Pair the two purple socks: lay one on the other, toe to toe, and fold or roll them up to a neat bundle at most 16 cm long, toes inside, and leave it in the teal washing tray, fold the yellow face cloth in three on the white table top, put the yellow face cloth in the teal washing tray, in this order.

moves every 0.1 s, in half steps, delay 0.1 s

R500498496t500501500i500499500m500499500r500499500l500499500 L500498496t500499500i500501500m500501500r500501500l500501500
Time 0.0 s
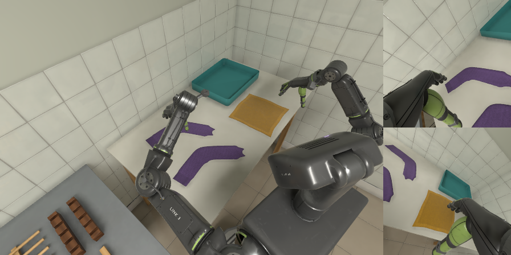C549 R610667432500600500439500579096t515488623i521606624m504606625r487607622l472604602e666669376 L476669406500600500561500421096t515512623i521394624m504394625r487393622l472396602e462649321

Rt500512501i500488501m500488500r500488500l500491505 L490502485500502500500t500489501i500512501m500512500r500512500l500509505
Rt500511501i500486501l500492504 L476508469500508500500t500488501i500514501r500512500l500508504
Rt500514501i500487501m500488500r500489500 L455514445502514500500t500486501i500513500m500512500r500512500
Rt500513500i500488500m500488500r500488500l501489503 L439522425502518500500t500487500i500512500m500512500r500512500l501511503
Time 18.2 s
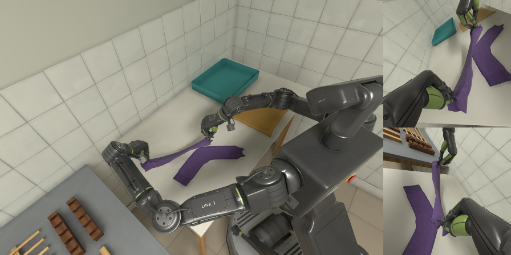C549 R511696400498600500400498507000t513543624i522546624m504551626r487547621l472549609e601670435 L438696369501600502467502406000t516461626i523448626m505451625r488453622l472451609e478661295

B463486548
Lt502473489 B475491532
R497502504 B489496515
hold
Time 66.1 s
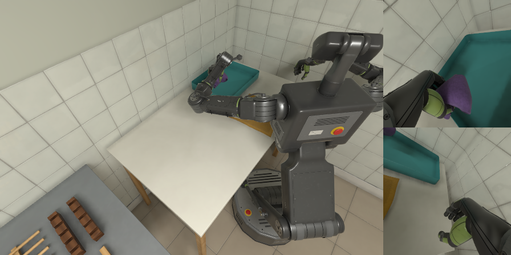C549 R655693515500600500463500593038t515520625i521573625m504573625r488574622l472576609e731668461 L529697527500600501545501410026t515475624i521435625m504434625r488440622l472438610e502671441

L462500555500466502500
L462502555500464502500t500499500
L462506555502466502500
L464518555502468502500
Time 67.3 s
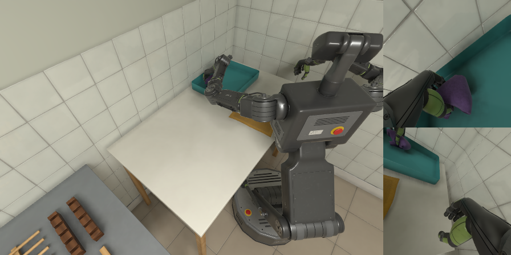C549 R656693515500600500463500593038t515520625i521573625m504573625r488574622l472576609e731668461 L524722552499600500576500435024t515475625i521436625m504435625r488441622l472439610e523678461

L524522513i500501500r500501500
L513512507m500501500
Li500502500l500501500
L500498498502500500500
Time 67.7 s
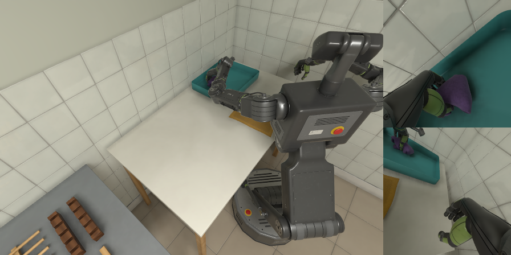C549 R656693515500600500463500593038t515520625i521573625m504573625r488574622l472576609e731668461 L527725554499600500576501435023t515474625i521436625m504435625r488441622l472439610e526679463

Lt500498500m500501500r500501500
Ll500501500
hold
Lt500507501i500492501m500492501r499490502l499491501
Lt499522501i500476502m500478502r499475503l497477501
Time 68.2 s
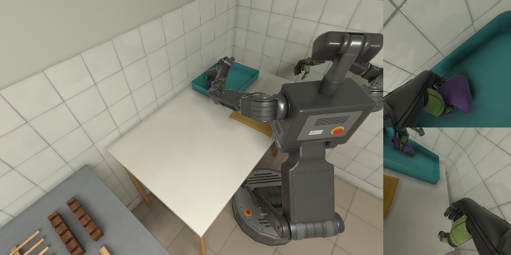C549 R656693515500600500463500593038t515520625i521573625m504573625r488574622l472576609e731668461 L527725554499600501576501435024t515474625i521435626m504435626r488440622l472438610e526679462

Lt500530500i500467500m500473501r500463500l500464496
Lt500525499i500474498m500474499l501475496
Lm500483498l502485495
Lt500505499r500493498l501494497
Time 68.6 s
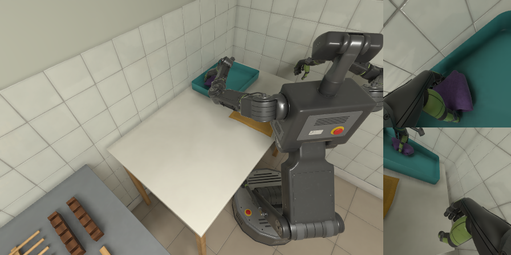C549 R656693515500600500463500593038t515520625i521573625m504573625r488574622l472576609e731668461 L527725554499600501576501435084t515503625i521403626m504406626r487405623l471406607e526679462

Lr500496499
L500494498
L500482498
L500464498
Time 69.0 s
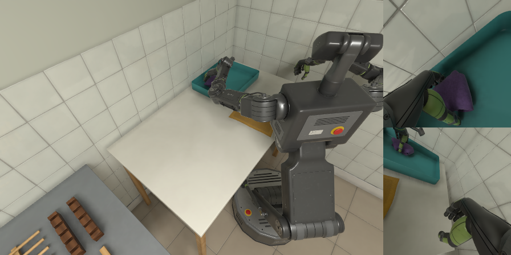C549 R656693515500600500463500593038t515520625i521573625m504573625r488574622l472576609e731668461 L527725554499600501576501435090t515506625i521401625m504400625r487400622l472401605e526679462

L500442498l501501500
L500424498
L500418498l500501501
L500420498
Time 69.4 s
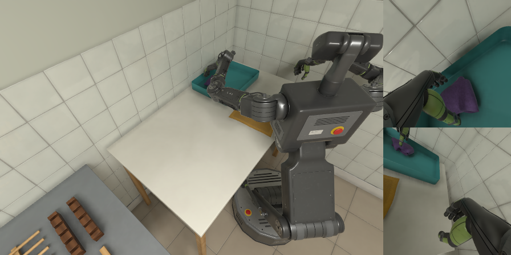C549 R655693515500600500463500593038t515520625i521573625m504573625r488574622l472576609e731668461 L527710554499600501576501435090t515506625i521401625m504400625r487400622l473402605e525673464

L500436498
L502456498l500499499
L502478498
hold
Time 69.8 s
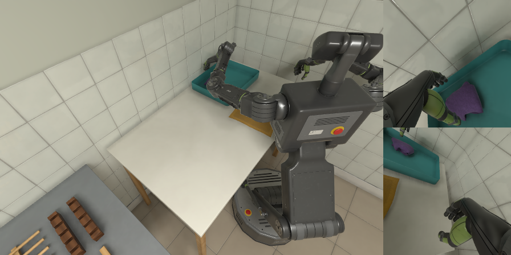C549 R656693515500600500463500593038t515520625i521573625m504573625r488574622l472576609e731668461 L527701554499600501576501435090t515506625i521401625m504400625r487400622l472403606e524670465

hold
hold
B497498506
B493494516
B487490529
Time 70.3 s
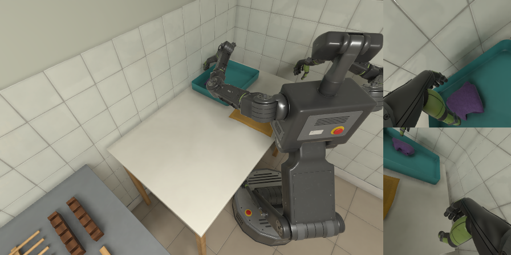C549 R654693515501600500462500593038t515520625i521573625m504573625r488574622l472576609e731668462 L526701553499600500577501436090t515506625i521401625m504400625r488400622l473404606e524669464

B482486539
L501494494 B478482550
B475479558
B471476566
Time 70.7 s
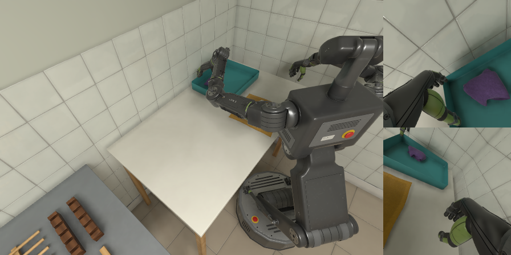C549 R646692510500600500451500587038t515520625i521573625m504573625r488574622l472576609e729668467 L513700531499600501584501446090t515506625i521401625m504400625r488400622l473404606e523669446

B469474572
B468472576
B466471579
B465470580
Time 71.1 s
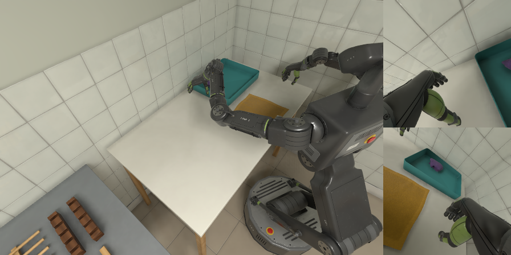C549 R632693499500600500431500572038t515520625i521573625m504573625r488574622l472576609e722668478 L498700487499600500595501468090t515506625i521401625m504400625r487400622l473404606e529669404

B466471579
B468472575
B470474570
B473477564
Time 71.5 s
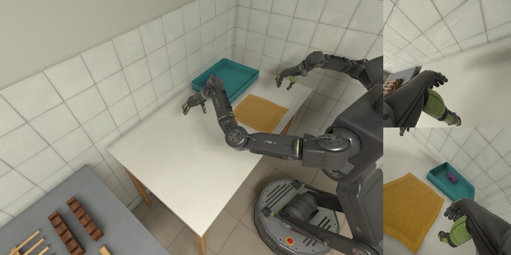C549 R623693488500600500418500557038t515520625i521573625m504573625r488574622l472576609e716668485 L494700449499600500599501488090t515506625i521401625m504400625r487400622l473404606e539669378

B476480556
B479483548
B484487536
B489492525
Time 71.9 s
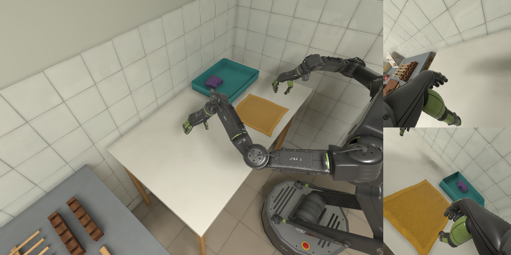C549 R617693477500600500409500542038t515520625i521573625m504573625r488574622l472576609e708668491 L496700417499600500600501505090t515506625i521401625m504400625r487400622l473404606e555669351

B494496513
hold
hold
hold
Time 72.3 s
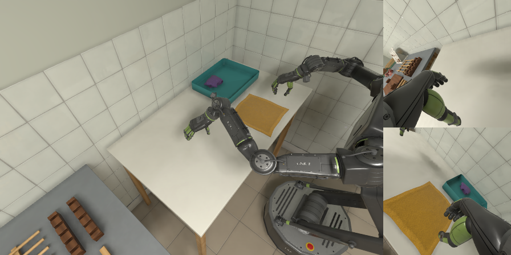C549 R616693476500600500408500540038t515520625i521573625m504573625r488574622l472576609e706668491 L497700413499600500600501507090t515506625i521401625m504400625r488400622l473404606e558669348

hold
hold
hold
hold
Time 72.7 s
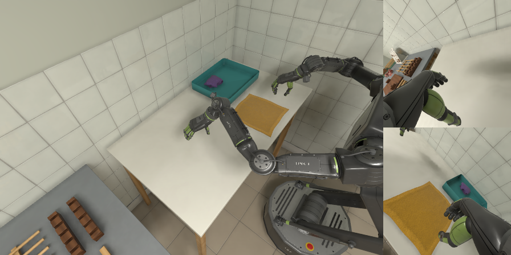C549 R616693476500600500408500540038t515520625i521573625m504573625r488574622l472576609e707668491 L497700413499600500600501507090t515506625i521401625m504400625r487400622l473404606e558669348

hold
hold
hold
R506502499500502500500t501504500m500499500r500497500l500497500 L525500503500504500500t500489500i500513500m500512500r500512500l500512503
R510508499500504502500t501511498i500496499m500497499 L551504508500510500500l500512503
